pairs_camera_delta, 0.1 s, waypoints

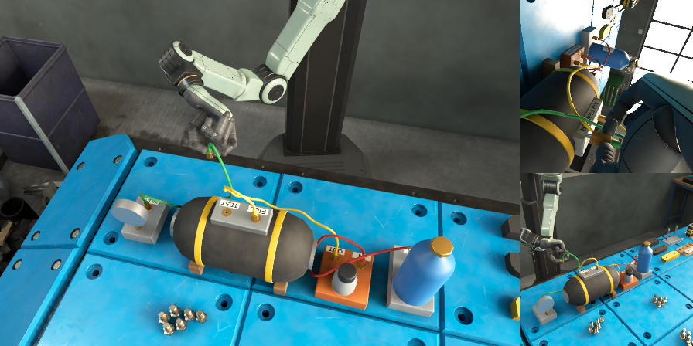R -122 -42 975, -15 97 -19, 98 13 -15, 3, tips 23 40 128, 26 68 130, 8 54 75, -14 52 67. Base. Camera 1790, -3 -60 -80

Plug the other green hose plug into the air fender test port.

position x=-33 y=+39 z=-33 rotation rx=-3.2 ry=-4.6 rz=-4.2 grip=-3 thumb thumb_x=+3 thumb_y=+11 thumb_z=-5 index index_x=+0 index_y=-9 index_z=-5 middle middle_x=+0 middle_y=-1 middle_z=+0 ring ring_x=+0 ring_y=+0 ring_z=+0 | base forward=+0 left=+0 turn_left=+0.0
